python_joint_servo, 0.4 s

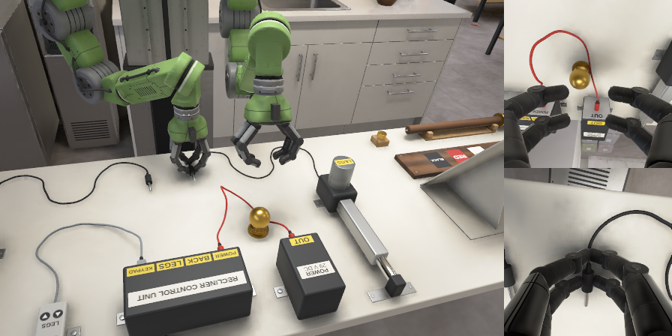R joints -50 -22 39 100 113 156 60, 280 41 22, 0 1 -100, -22 98 1, 0, tips 19 -2 146, 18 6 147, -18 12 146, -18 -13 145. L joints 0 -18 49 106 105 165 22, 459 199 150, 32 0 -95, -12 99 -4, 40, tips 18 28 131, 18 -28 131, -18 -28 131, -18 28 131. Torso joints 752. Base. Camera 1061 25 630, -76 18 -62, 18 98 7
right.servo_j([-0.873, -0.386, 0.675, 1.738, 1.970, 2.730, 1.048])
right.gripper.move(0.000)
right.move_thumb(0.019, -0.002, 0.146)
right.move_index(0.018, 0.006, 0.147)
right.move_middle(-0.018, 0.012, 0.146)
right.move_ring(-0.018, -0.013, 0.145)
left.servo_j([0.003, -0.320, 0.851, 1.858, 1.830, 2.880, 0.380])
left.gripper.move(0.040)
left.move_thumb(0.018, 0.028, 0.131)
left.move_index(0.018, -0.028, 0.131)
left.move_middle(-0.018, -0.028, 0.131)
left.move_ring(-0.018, 0.028, 0.131)
torso.move(0.752)
base.move(0.000, 0.000, 0.000)

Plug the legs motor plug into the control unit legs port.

right.servo_j([-0.874, -0.507, 0.956, 1.620, 1.830, 2.881, 0.909])
right.move_thumb(0.019, 0.025, 0.128)
right.move_index(0.018, -0.033, 0.118)
right.move_middle(-0.018, -0.026, 0.122)
right.move_ring(-0.018, 0.023, 0.123)
left.move_ring(-0.018, 0.028, 0.130)
